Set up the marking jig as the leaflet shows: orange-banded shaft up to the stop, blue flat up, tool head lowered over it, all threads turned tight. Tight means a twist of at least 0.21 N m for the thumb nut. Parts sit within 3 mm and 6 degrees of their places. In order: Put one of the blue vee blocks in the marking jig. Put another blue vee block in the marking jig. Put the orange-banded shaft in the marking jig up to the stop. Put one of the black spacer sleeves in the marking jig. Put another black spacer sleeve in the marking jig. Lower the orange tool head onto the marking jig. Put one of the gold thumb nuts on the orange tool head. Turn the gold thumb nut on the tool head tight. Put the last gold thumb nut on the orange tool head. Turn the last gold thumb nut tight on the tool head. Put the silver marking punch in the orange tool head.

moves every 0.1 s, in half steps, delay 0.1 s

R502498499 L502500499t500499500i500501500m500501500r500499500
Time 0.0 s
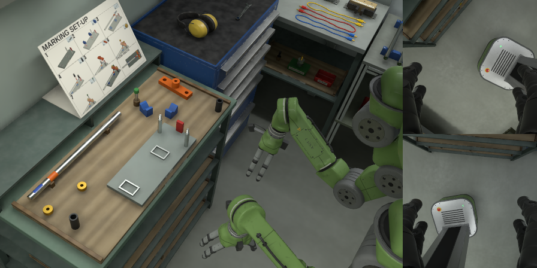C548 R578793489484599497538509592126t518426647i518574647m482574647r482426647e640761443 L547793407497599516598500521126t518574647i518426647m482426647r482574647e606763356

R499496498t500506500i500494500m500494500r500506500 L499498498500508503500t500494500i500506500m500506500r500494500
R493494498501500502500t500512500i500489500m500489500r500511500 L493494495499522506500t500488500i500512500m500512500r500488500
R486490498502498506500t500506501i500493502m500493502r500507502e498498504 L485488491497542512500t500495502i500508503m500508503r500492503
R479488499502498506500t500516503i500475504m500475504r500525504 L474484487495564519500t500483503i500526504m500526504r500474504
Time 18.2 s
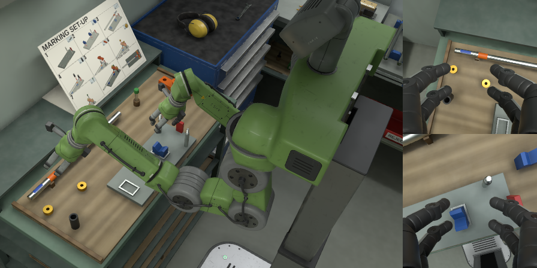C548 R493786524475595517579510561054t518465646i518535647m482535647r482466646e574763499 L419762455453586518535499594054t518535647i518465647m482465647r482535647e514740420

R513496603483586491500 L503498501
R512506601485586490500
R514518600489586488500
R514542596493580488500e464482550
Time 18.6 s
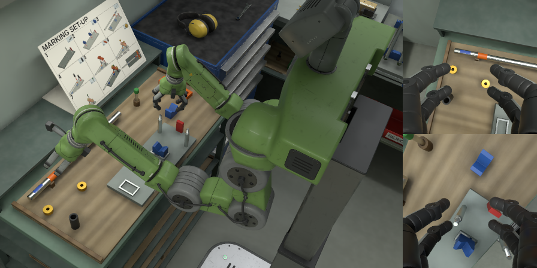C548 R496786546492599512600508499054t518465646i518535647m482535647r482466646e564757509 L419762455453586518535500594054t518535647i518465647m482465647r482535647e514740420

R511562584497570490500e476492542
R509570552500546496500
R507566524502522499500
R504540507503508501500
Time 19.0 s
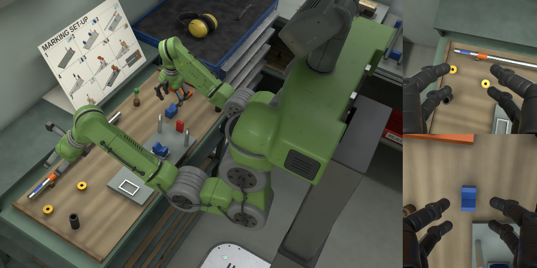C548 R498796563505600508588500452054t518465646i518535647m482535647r482466646e558756518 L419762455453586518535500594054t518535647i518465647m482465647r482535647e514741420

R502512499
hold
hold
hold
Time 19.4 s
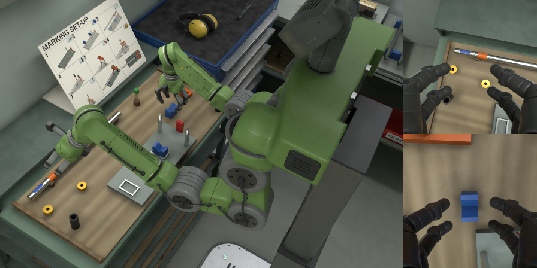C548 R499804565506599509585500447054t518465646i518535647m482535647r482466646e558758518 L419762455453586518535500594054t518535647i518465647m482465647r482535647e514741420

hold
R502500499
R502500499
R502500499
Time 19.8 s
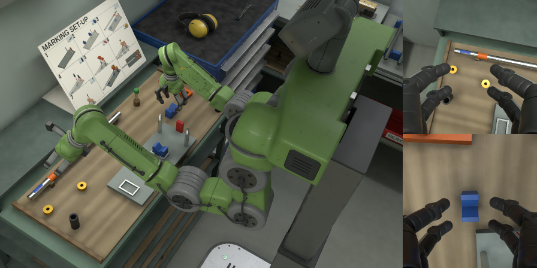C548 R498804565505599509585500447054t518465646i518535647m482535647r482466646e558758518 L419762455453586518535500594054t518535647i518465647m482465647r482535647e514741420

hold
hold
R502512499t500502500i500497500m500497500r500502500
R501528497t500504500i500495500m500495500r500504500
R502534496t500505500m500495500
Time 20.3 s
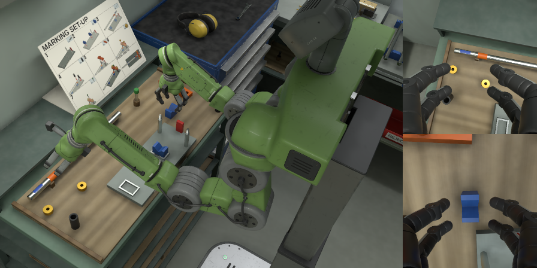C548 R498805565505599509585500447053t518466646i518535647m482535647r482466646e559758518 L419762455453586518535500594054t518535647i518465647m482465647r482535647e514741420

R503532498500500500500t500504500i500495500m500495500r500504500
R503526501t500504500i500495500m500495500r500504500
R502520499t500504500i500495500m500495500r500504500
R502510499t500504500i500495500m500495500r500504500
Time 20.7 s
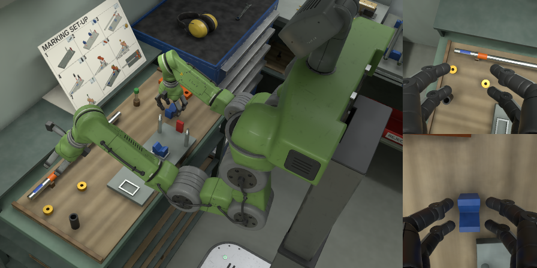C548 R499812565506599509585500447042t518471646i518529647m482529647r482470646e559760517 L419762455453586518535500594054t518535647i518465647m482465647r482535647e514741420

Rt500504500i500495500m500495500r500504500
Rt500504500i500495500m500495500r500504500
Rt500504500i500495500m500495500r500504500
Rt500504500i500495500m500495500r500504500
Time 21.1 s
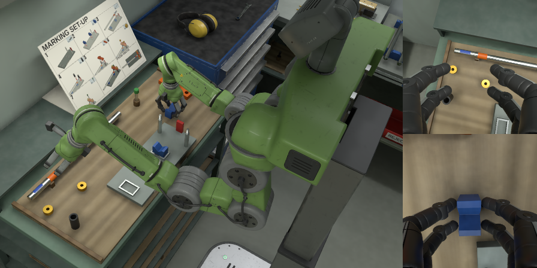C548 R498814565506599509585500447031t518476646i518523647m482523647r482475646e559761517 L419762455453586518535500594054t518535647i518465647m482465647r482535647e514741420

Rt500501500i500495500m500495500r500504500
Rt500499500i500499500m500500499r500504500
Rt500505499i500493498m500492498r500506499
Rt500514495i500481492m500480492r500518493
Rt500522491i500469485m500469486r500529487
Rt500523490i500467484m500467484r500531485
Ri500468484m500468484
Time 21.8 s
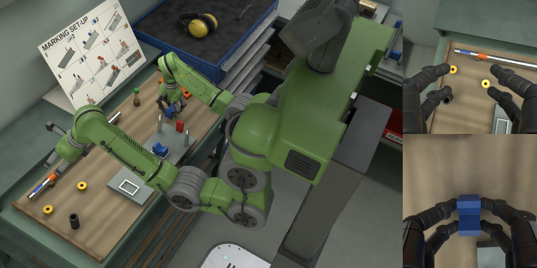C548 R498814565506599509585500447025t518479646i518520646m482520646r482479646e559761517 L419762455453586518535500594054t518535647i518465647m482465647r482535647e514741420

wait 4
R502496499
hold
hold
R502462499
R502426499
R497394495500498500500
R490380483499492498500
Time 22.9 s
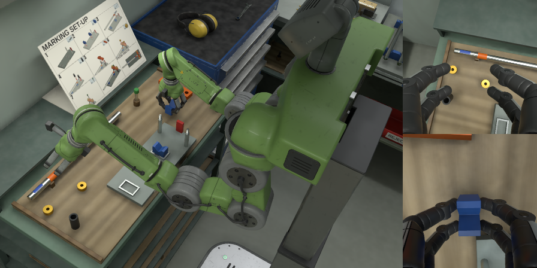C548 R498807565505599509585500447024t518479646i518519646m482519646r482479646e559759517 L419762455453586518535500594054t518535647i518465647m482465647r482535647e514741420

R468390456500478500500
R447416424500464500500
R434444404499454498500
R429464396499448498500
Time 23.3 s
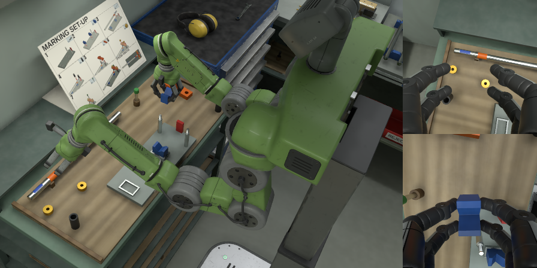C548 R492785556504599510592500461024t518479646i518519646m482519646r482479646e554749515 L419762455453586518535500594054t518535647i518465647m482465647r482535647e514741420

R430478390500444500500
R436486389498444501500
R446486386498444501500
R455486381498442501500
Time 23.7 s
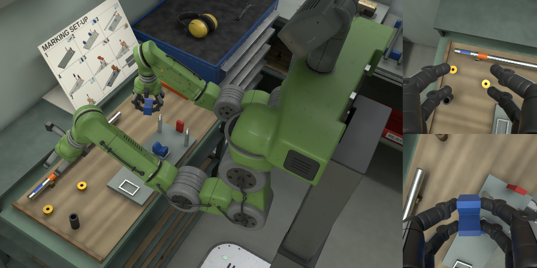C548 R476780533501599511600499501024t518479646i518519646m482519646r482479646e546744507 L418762455453586518535500594054t518535647i518465647m482465647r482535647e514741420

R466486377498442501500
R478486374499442503500
R489486373499440503500
R501492373498442501500
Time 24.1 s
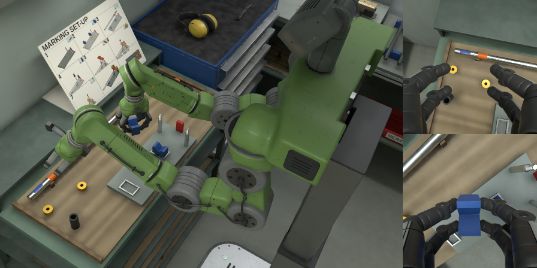C548 R467778505496599510590499544024t518479646i518519646m482519646r482479646e542742496 L419762455453586518535500594054t518535647i518465647m482465647r482535647e514741420

R507512376498444501500
R509536387498448501500
R508570410497458499500e517512469 Le497502502
R505594437498470501500
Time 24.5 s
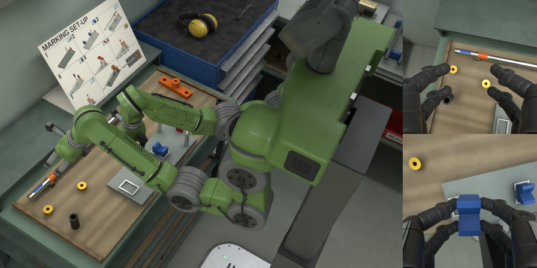C548 R466780481493599508567499575024t518479646i518519646m482519646r482479646e544743485 L419762455453586518535500594054t518535647i518465647m482465647r482535647e514741420

R505598465498484501500
R504584486497494502500
R503546498
R504512502
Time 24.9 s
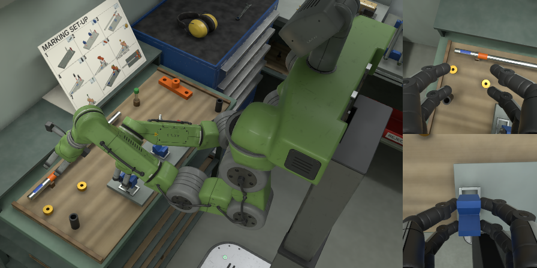C548 R467800469492600506550499586024t518479646i518519646m482519646r482479646e547749482 L419762455453586518535500594054t518535647i518465647m482465647r482535647e514741420

R504496502
hold
hold
Ri500469485
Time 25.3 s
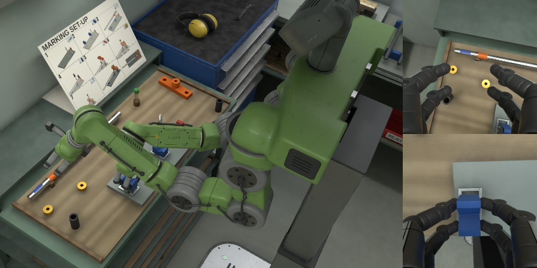C548 R467804468492600505550500586024t518479646i518519646m482519646r482479646e547750483 L419762455453586518535500594054t518535647i518465647m482465647r482535647e514741420

R502498503
hold
R504496502
hold
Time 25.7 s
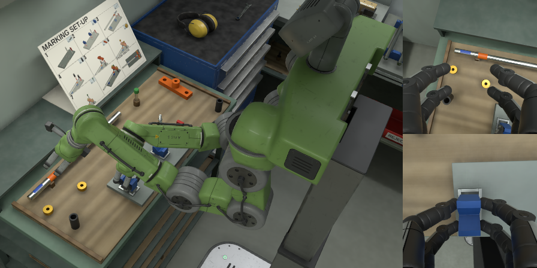C548 R467804469491600505551500586024t518479646i518519646m482519646r482479646e547750483 L418762455453586518535499594054t518535647i518465647m482465647r482535647e514741420

L504498500
R503496501
R503502501501500502500
R502510503503498501500
R504520502
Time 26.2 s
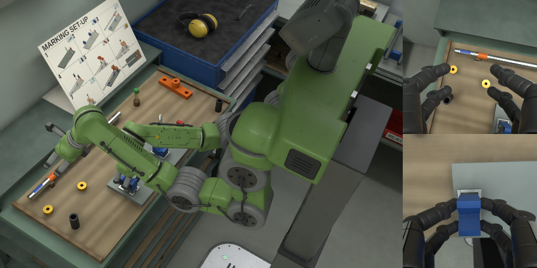C548 R467805469491599505550500586024t518479646i518519646m482519646r482479646e548750483 L419762455453586518535499594054t518535647i518465647m482465647r482535647e514741420

R503524501501500502500
R503518501
hold
hold
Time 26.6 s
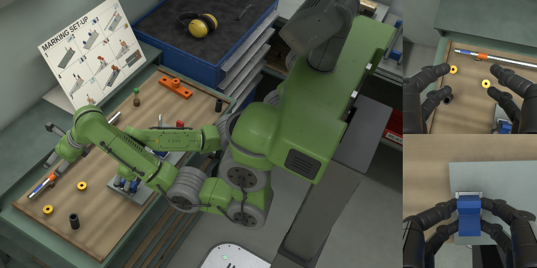C548 R467810469491599506550499587024t518479646i518519646m482519646r482479646e548752483 L419762455453586518535500594054t518535647i518465647m482465647r482535647e514741420

hold
R503496501
hold
hold
hold
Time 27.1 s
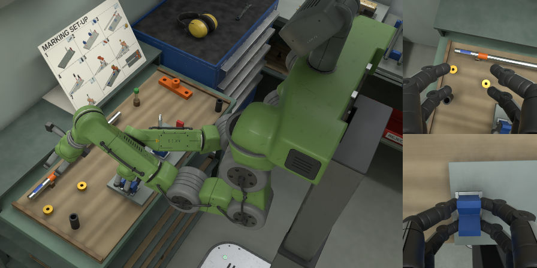C548 R467810469491599506550499587024t518479646i518519646m482519646r482479646e548752483 L418762455453586518535499594054t518535647i518465647m482465647r482535647e514741420

R503500501t500519492i500473488m500472487r500526489 Lt500498500i500502500m500502500r500498500
Rt500508498i500488497m500488496r500511497 Li500504500m500504500r500496500
R503502501t500499500i500500501m500500501r500500501 Lt500489498i500516497m500516497r500484497
Rt500499500i500501500m500501500r500499500 Lt500497500i500502500m500502500r500498500
Rt500498500i500501500m500501500r500498500
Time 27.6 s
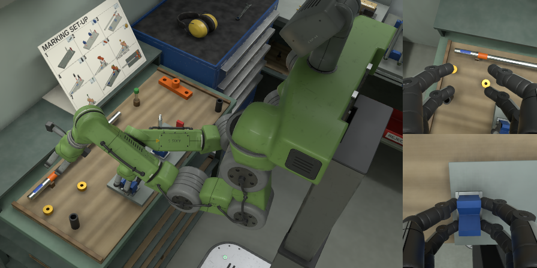C548 R467809469490599506550500587026t518478646i518521647m482520647r482478646e548752483 L419762455453586518535500594039t518529646i518473646m482473646r482527646e514741420

Rt500498499i500502499m500502499r500498499
Rt500496500i500504500m500504500r500496500
Rt500493500i500509499m500510499r500493500 Li500499500m500499500r500501500
Rt500495501m500508500r500495501
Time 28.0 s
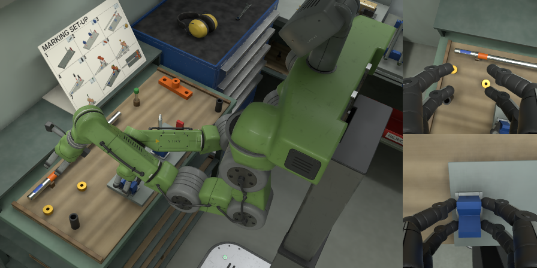C548 R467810469491599506550499587033t518475646i518524647m482523646r482475646e548752483 L418762455453586518535499594045t518530647i518469647m482469647r482531647e514741420

Ri500505500m500505500
hold
Rr500499500
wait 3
R503496501 L503500505503492498500
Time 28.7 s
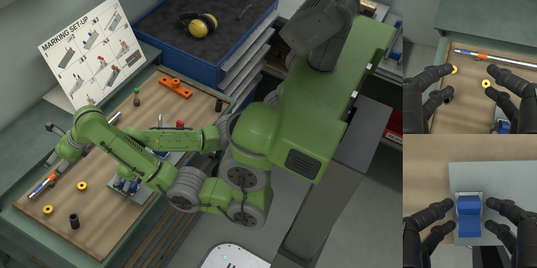C548 R467810469491599506550499587043t518471647i518530647m482530646r482470647e548752483 L419762455453586518535500594046t518531647i518469647m482469647r482531647e514741420

L503504510510480494500
R503480501 L501512518519464489500
R504460502 L502516527529448486500
R507440521499498503500 L502520531534436483500
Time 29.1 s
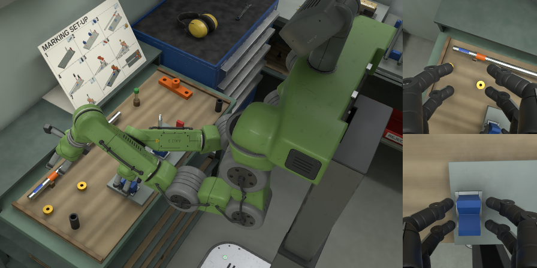C548 R467808469490599506550499587043t518471647i518530647m482530646r482470647e548751483 L418764457454587518520491598046t518531647i518469647m482469647r482531647e513741421

R515428547502496508500 L502522531535430480500
R521428573504494511500 L503520533536426479500
R527436595508494514500 L504520535537422481500
R528440606509492516500 L503520533536418482500
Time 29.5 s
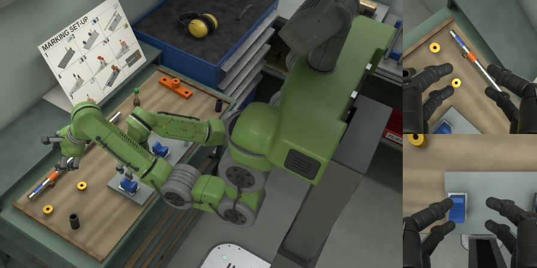C548 R469794478484599507548501588043t518471647i518530647m482530646r482470647e553751487 L418769464459589518466467588046t518531647i518469647m482469647r482531647e510743424

R528442606509492516500 L502522531536416482500
R527442607509492516500 L499522531536412482500
R528442606509492516500 L499522531536414482500
R528442606509494516500 L500522532536414482500
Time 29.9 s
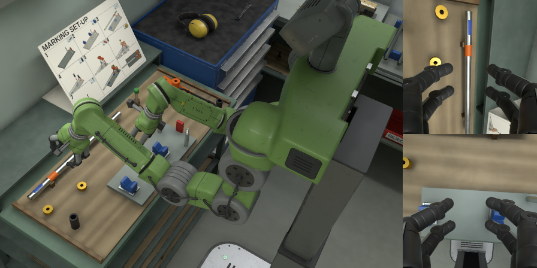C548 R475781501471595511542502591043t518471647i518530647m482530646r482470647e564752494 L418774471461590516418457538046t518531647i518469647m482469647r482531647e507745428

R528442606510494517500 L502522531533416481500
R525446601509494516500 L502520531531418482500
R525450592508494514500 L502522531531418482500
R519460570508496509500 L502522531532422484500
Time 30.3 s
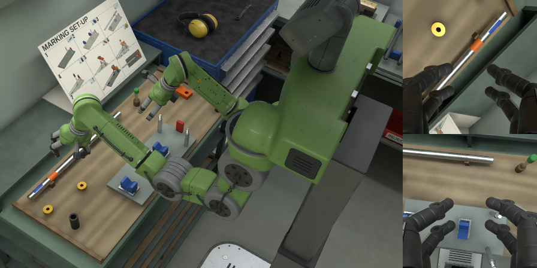C548 R480768524459590515537502593043t518471647i518530647m482530646r482470647e570752500 L418779478464592515409469471046t518531647i518469647m482469647r482531647e504746432

R513472548507498508500 L501522530530424485500
R507486524 L498522529528424484500
R504494507 L499522531528424484500
L502522531527424482500
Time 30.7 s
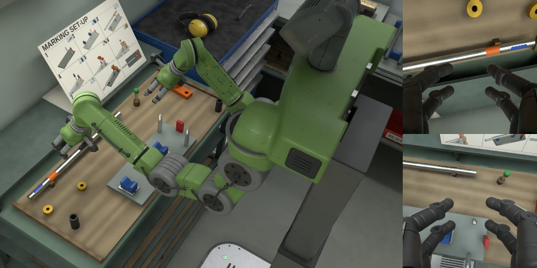C548 R483762536453587517535500594043t518471647i518530647m482530646r482470647e572751502 L417785485467593515440491420046t518531647i518469647m482469647r482531647e501747436

L501520530527424482500
L501520530525422483500
L502522531525420483500
L499520531525418483500
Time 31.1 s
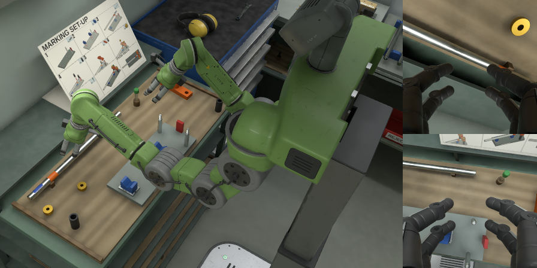C548 R483762536453587518535500594043t518471647i518530647m482530646r482470647e572751502 L417790492471595514495514401046t518531647i518469647m482469647r482531647e498746440

L500522528525418483500
L501524530523418484500
L503528529522420485500
L501532522518434487500
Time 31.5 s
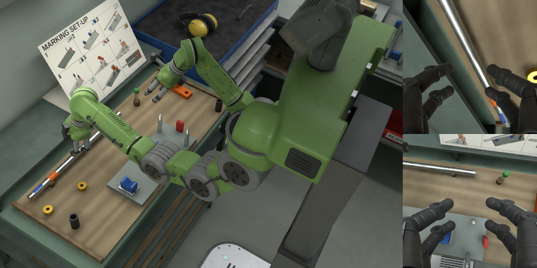C548 R483762536453587518535500594043t518471647i518530647m482530646r482470647e572751502 L417796499475596514556527422046t518531647i518469647m482469647r482531647e495744445

L502536515513452490500
L502524508507472496500
hold
hold
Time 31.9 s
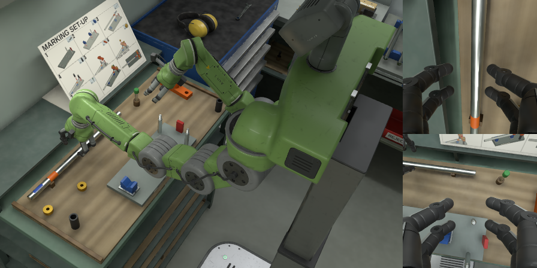C548 R483762536453587518535500594043t518471647i518530647m482530646r482470647e572751502 L417803503477596514583527451046t518531647i518469647m482469647r482531647e494742448

hold
hold
R501500497
R502500496
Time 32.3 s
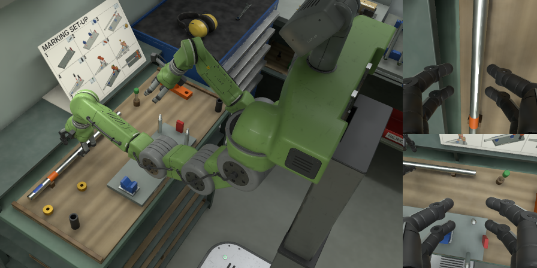C548 R483762536453587518535500594043t518471647i518530647m482530646r482470647e572751502 L417803503476596514583528451046t518531647i518469647m482469647r482531647e494743447

hold
hold
R501498497 L503516498t500498500i500502500m500502500r500498500
L503532498t500495500i500505500m500505500r500495500
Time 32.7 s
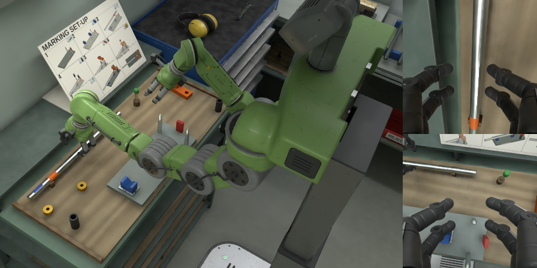C548 R483762535453587517535500594043t518471647i518530647m482530646r482470647e572751502 L417803503476596514583528451046t518531647i518469647m482469647r482531647e494743447

L502536496
L502532499t500495500i500505500m500505500r500495500
L502530499t500495500i500505500m500505500r500495500
L502524499t500495500i500505500m500505500r500495500
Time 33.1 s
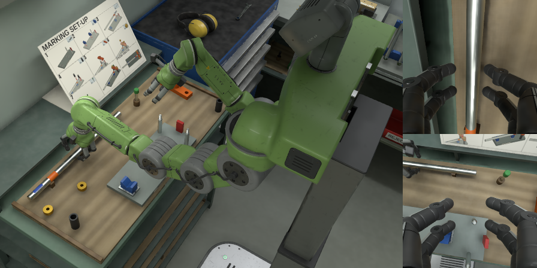C548 R483762535453587518535500594043t518471647i518530647m482530646r482470647e572751502 L417810503476596514583527451037t518526647i518473646m482473646r482527646e494743448

L503512498t500495500i500505500m500505500r500495500
Lt500495500i500505500m500505500r500495500
Lt500495500i500505500m500505500r500495500
Lt500495500i500505500m500505500r500495500
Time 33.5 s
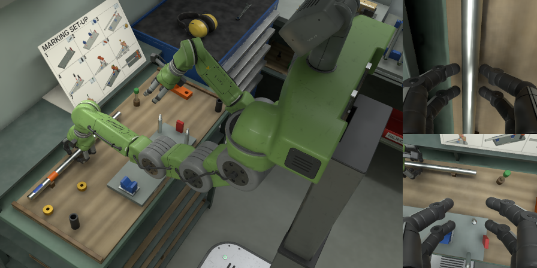C548 R483762535453587517535500594043t518471647i518530647m482530646r482470647e572751502 L417814503476596514583528451024t518519647i518479646m482479646r482521646e494744448

Lt500495500i500505500m500505500r500495500
Lt500501500i500501500m500501500r500495500
Lt500494497i500508497m500508497r500492497
Lt500481491i500526488m500526488r500475488
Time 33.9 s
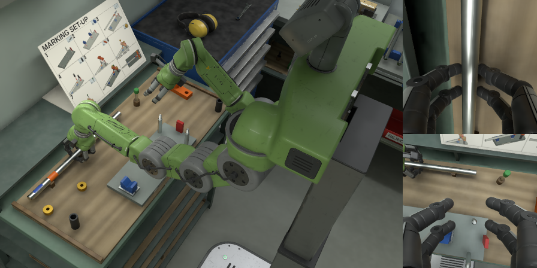C548 R483762535453587517535500594043t518471647i518530647m482530646r482470647e572751502 L417814503476596514583528451019t518517647i518482647m482482647r482517647e494744448

Lt500470484i500540476m500540476r500461476
Lt500468481i500544471m500544471r500458471
Lr500459472
Li500542472m500542472
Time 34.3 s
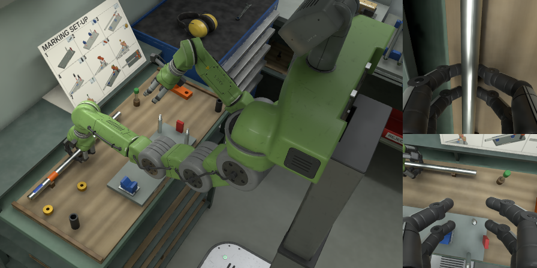C548 R483762535453587517535500594043t518471647i518530647m482530646r482470647e572751502 L417815503476596514583528451013t518514645i518485646m482485646r482514645e494744448

Lt500470482
L503488498
hold
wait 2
L503470498
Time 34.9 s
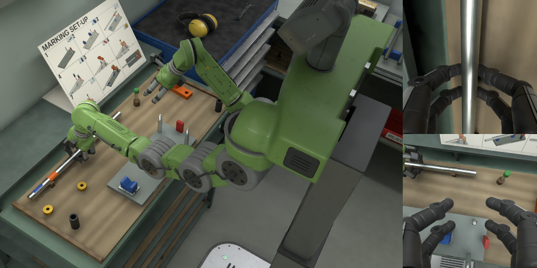C548 R482762535453587517535500594043t518471647i518530647m482530646r482470647e572751502 L417815503476596514583527451013t518514645i518485646m482485646r482514645e494744447

L503446498
L505418497
L518390495501502502500
L535378489501514502500
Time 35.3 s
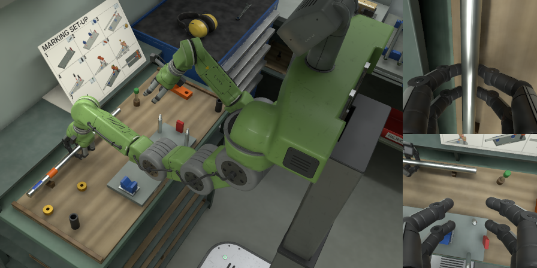C548 R482762535453587517535500594043t518471647i518530647m482530646r482470647e572751502 L418807502476596514583527451013t518514646i518485646m482485646r482514645e495745447

L554384485500526500500
L572414477500542500500
L580438475500554500500
L574462476499558498500
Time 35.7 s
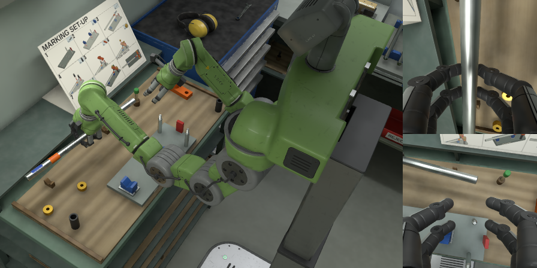C548 R483762535453587517535500594043t518471647i518530647m482530646r482470647e572751502 L428786499478596519572529437013t519514645i518485646m482485646r482514645e501748442

Re497502502 L562470480499558498500e524500477
L553478484499558498500
L545482486500560500500
L543486487500560500500
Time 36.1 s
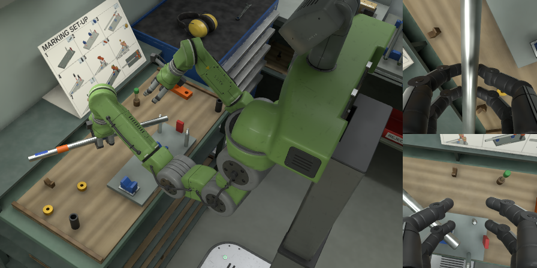C548 R483762535453587517535500594043t518471647i518530647m482530646r482470647e572751502 L442782494488596525539528412013t518514646i518485646m482485646r482514645e508750436

L539486487500558500500
L535484489500558500500
L533484490500560500500
L532486491499560498500
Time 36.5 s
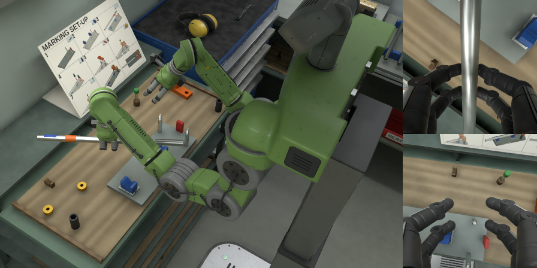C548 R482762535453587517535500594043t518471647i518530647m482530646r482470647e572751502 L451781492500596528497528404013t518514646i518485646m482485646r482514645e510749433

L529488490499558498500
L529486490502558499500
L529488490500558500500
L528488493500560500500
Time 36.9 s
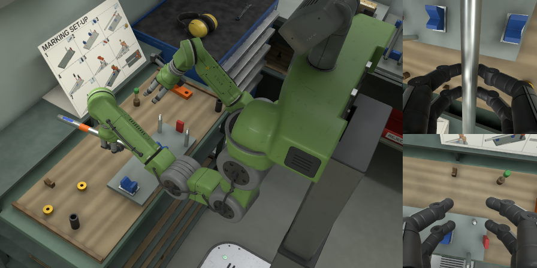C548 R482762535453587517535500594043t518471647i518530647m482530646r482470647e572751502 L457781490513596525456528415013t518514646i518485646m482485646r482514645e510745433

L527488494500560500500
L527488494500558500500
L527490494500558500500
L527492494500558500500
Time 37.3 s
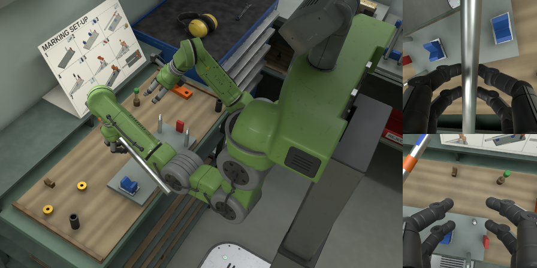C548 R483762535453587517535500594043t518471647i518530647m482530646r482470647e572751502 L463781488522596517423527442013t518514646i518485646m482485646r482514645e511739434

L527492494500558500500
L527492494500558500500
L527494494500558500500
L527496494500558500500
